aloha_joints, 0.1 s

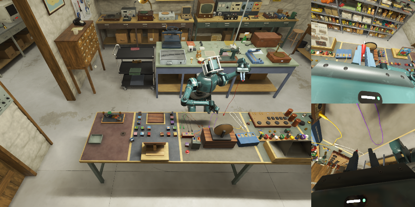R joints 85 40 -82 107 -78 69 116, 431 -46 1004, -2 50 -87, -78 -55 -30, 31. L joints 147 32 -86 80 -81 79 38, 465 100 1491, 82 -30 -48, -34 -94 0, 11. Torso joints 394. Base. Camera 1551 -1059 2500, -69 16 -71, 25 97 -2
[2.574, 0.550, -1.501, 1.399, -1.406, 1.387, 0.659, 0.10, 1.492, 0.705, -1.425, 1.871, -1.363, 1.211, 2.016, 0.28, 0.394, 0.000, 0.000, 0.000]

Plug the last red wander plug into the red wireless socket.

[2.574, 0.550, -1.501, 1.399, -1.406, 1.387, 0.659, 0.00, 1.406, 0.721, -1.403, 1.811, -1.280, 1.126, 2.111, 0.28, 0.394, 0.000, 0.000, 0.000]
